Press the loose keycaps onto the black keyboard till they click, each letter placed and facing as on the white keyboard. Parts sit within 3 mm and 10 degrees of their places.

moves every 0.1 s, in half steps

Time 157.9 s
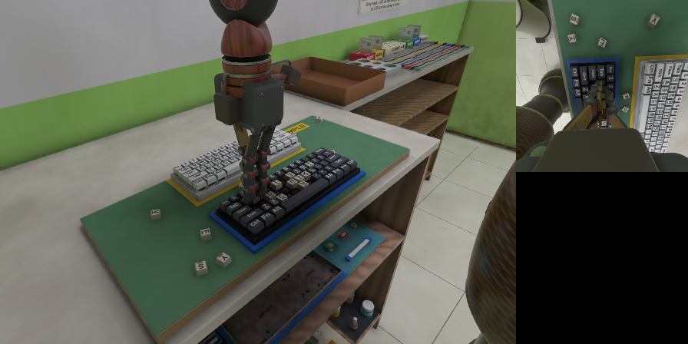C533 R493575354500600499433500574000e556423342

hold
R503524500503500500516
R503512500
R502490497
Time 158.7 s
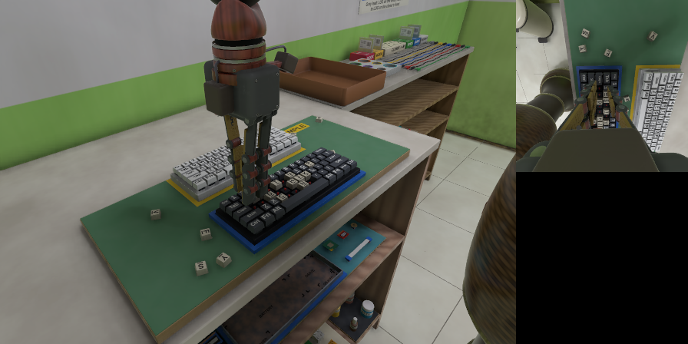C533 R491569347500600500430500572022e559419338

R468494411500486500500
R468506411500486500500
R474514423500488500500
R483528446499492502500
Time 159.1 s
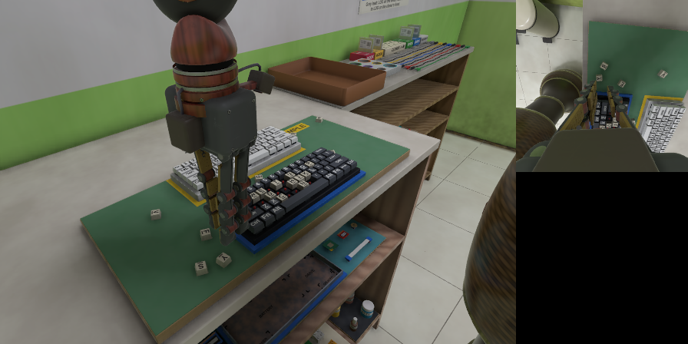C533 R483572329500600501424499564022e554422329

R491540470499494502500
R499536489
R502522497
R503512500
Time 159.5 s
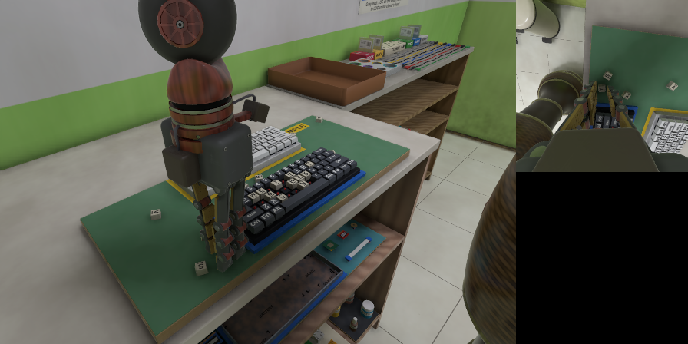C533 R483579326500600501422500563022e550427327

R503508500
R503506500
R503504500
hold
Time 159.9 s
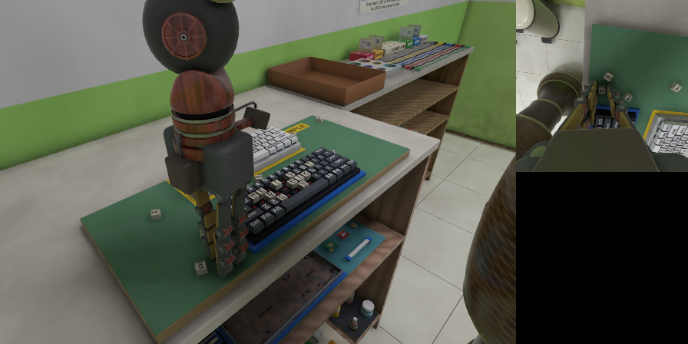C533 R483581326500600500422500563022e549429327

hold
hold
R503496500500500500491
hold
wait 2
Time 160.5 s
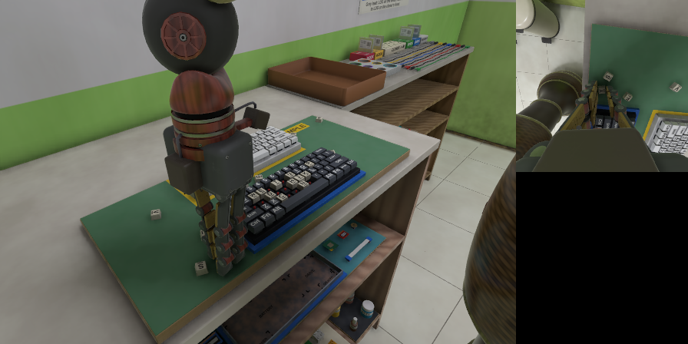C533 R483581326500600500422500563015e549429327

hold
hold
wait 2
R503488500500502500500
R503476502500510500500
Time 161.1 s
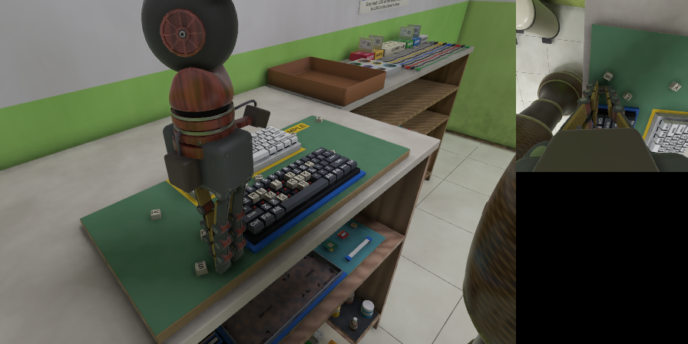C533 R483580326500600500423500564014e549428327

R508456509500530500500
R515442517500552500500
R519450528499570502500
R524470534500582500500
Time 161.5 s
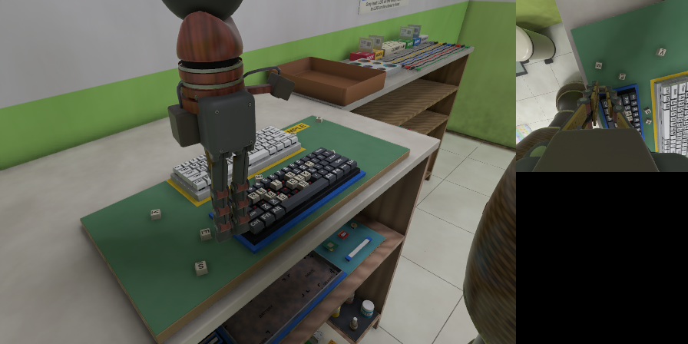C533 R485571330499600500450500587014e555422329

R524486537498588499500
R524494537498588499500
R526498538501588498500
R526496538501588498500
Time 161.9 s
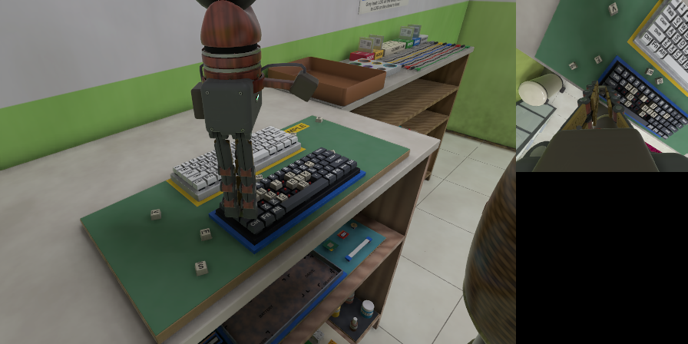C533 R491570339500600500523500597014e559419333

R526494538500588500500
R526496538500588500500
R526496538501590498500
R526498538501590498500
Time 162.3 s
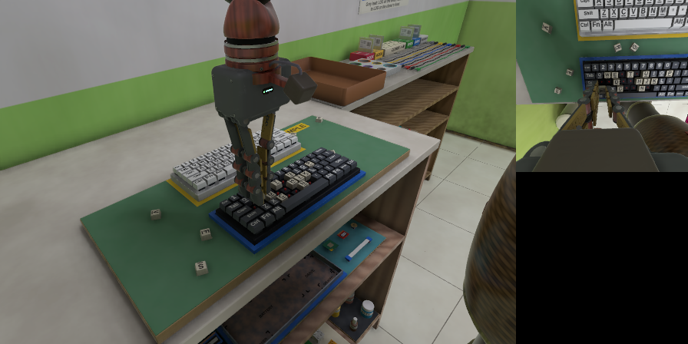C533 R496569348500600500579500561014e561418337

R526496538502588501500
R526496538502588501500
R526496538500588500500
R526498538500588500500
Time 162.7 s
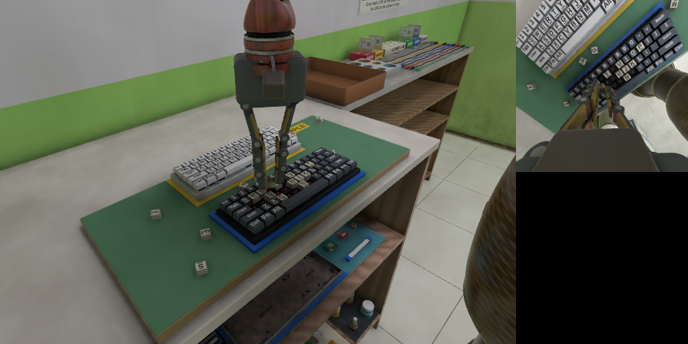C533 R500569356500600500600500507014e564417342

R524498537501590498500
R524496537501588498500
R521496532500582500500
R519498525500572500500
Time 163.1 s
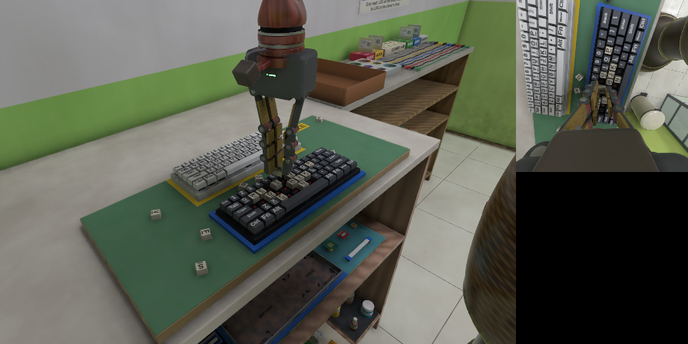C533 R505569364500600499579500439014e567416345

R513506515500548500500
R507512508503526500500
R503514502503510500500
R503512500
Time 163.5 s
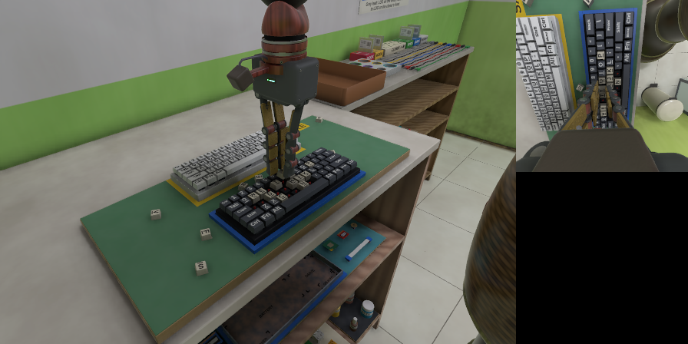C533 R506573366500600500567500426014e566417347

R504508498
R504506498499500502500
R503504500
R503504500
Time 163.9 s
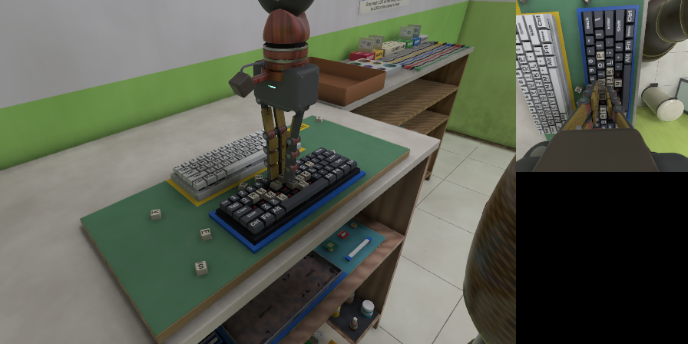C533 R506575366500600500567500426014e565419347

hold
hold
R503498500500500500503
hold
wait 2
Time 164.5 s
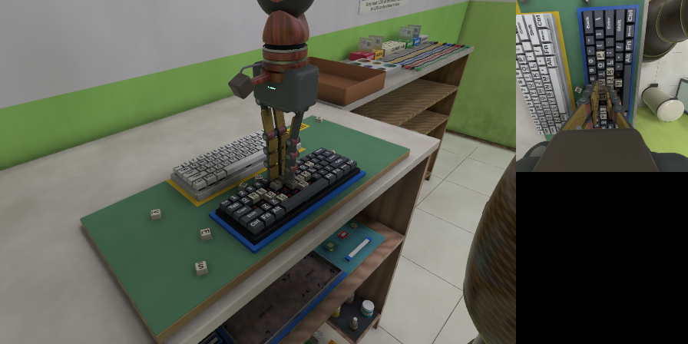C533 R506575366500600500567500426014e564419348

hold
hold
hold
hold
R503494500500500500483
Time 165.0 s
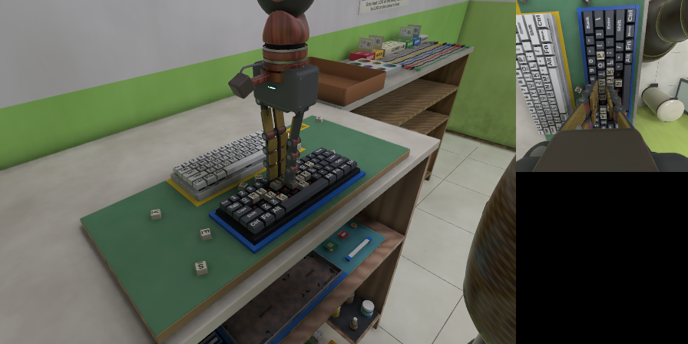C533 R506575366500600500567500426017e564419348

R503492500
hold
hold
hold
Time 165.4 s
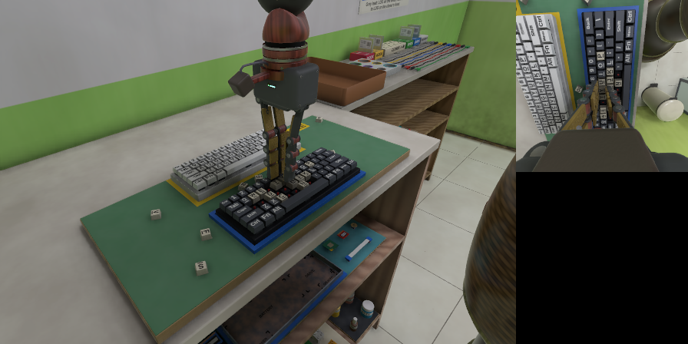C533 R506574366500600500567500426011e565419347

hold
hold
hold
hold
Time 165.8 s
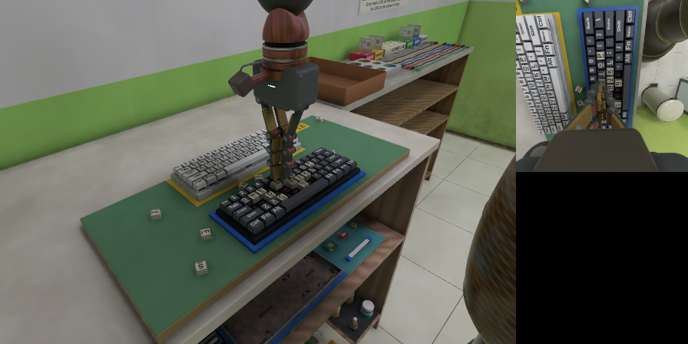C533 R506574366500600500567500426000e565419347

hold
R504508498
R504520498
R503524500
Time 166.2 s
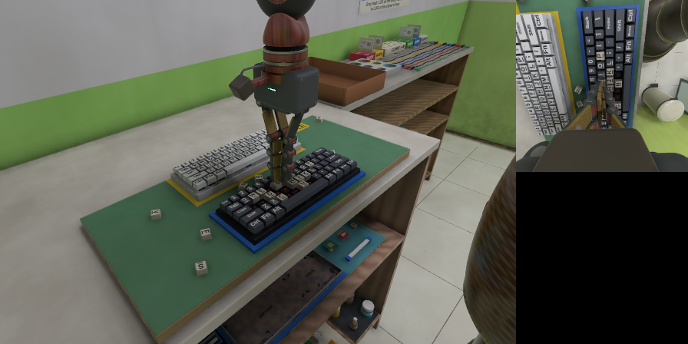C533 R506575366500600500567500426000e564419348

R501530498
R501532498
hold
hold
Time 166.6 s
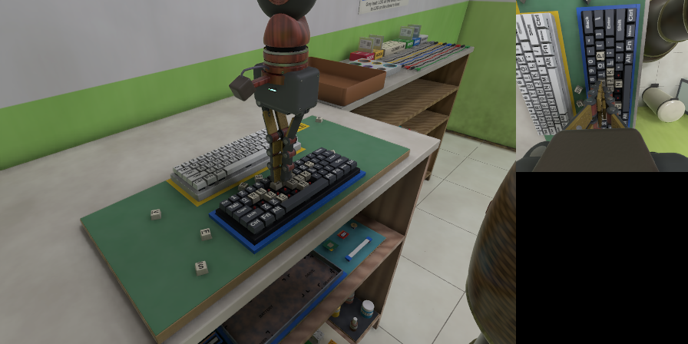C533 R506575366500600500567500426000e563420348

R503524500500500500516
R501512498
R497490498500496500500
R488466496500490500500
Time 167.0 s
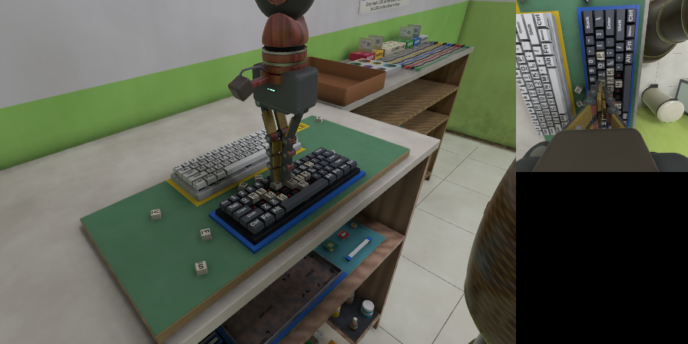C533 R506575366500600500568500426002e563420347

R469460488499476502500
R448468482499464502500
R423484478500454500500
R406494474500450500500
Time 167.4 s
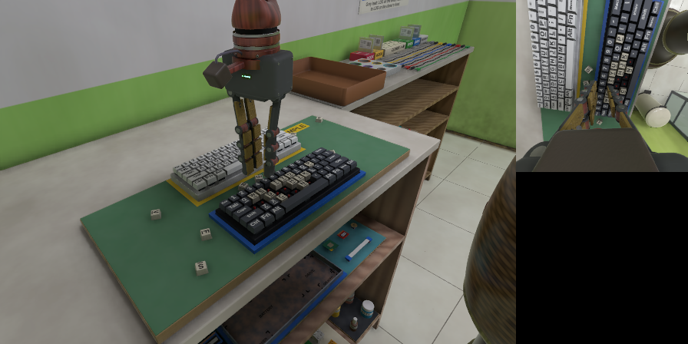C533 R494569363500600500584500446022e560420345

R398496471499448502500
R398496471499448502500
R400494472500448503500
R401496474500450503500
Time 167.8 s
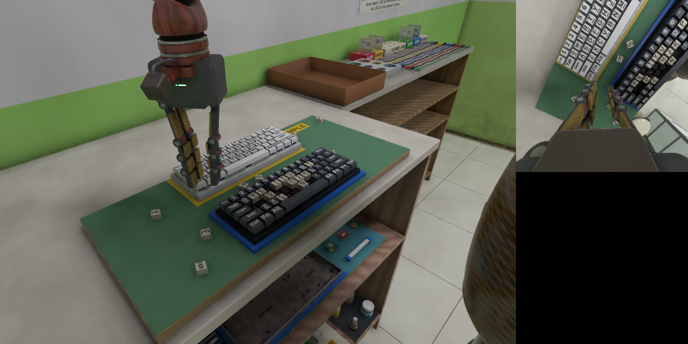C533 R471569357501600500598499482022e548429342

R410502475500450503500
R422514480500454503500
R447528484499466502500
R472540491499478502500
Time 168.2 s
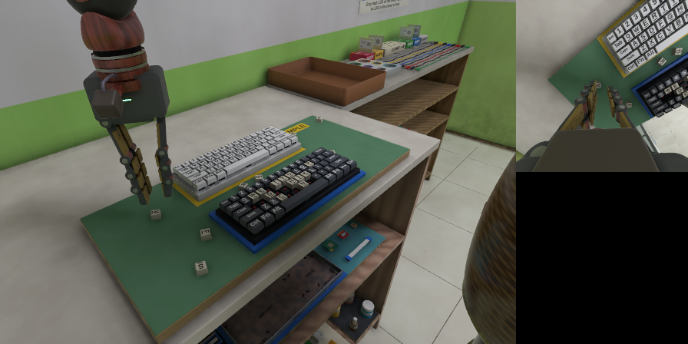C533 R453573352501600500599499516022e537440340

R490534497
R500522500500498503500
R503510500
R506508499
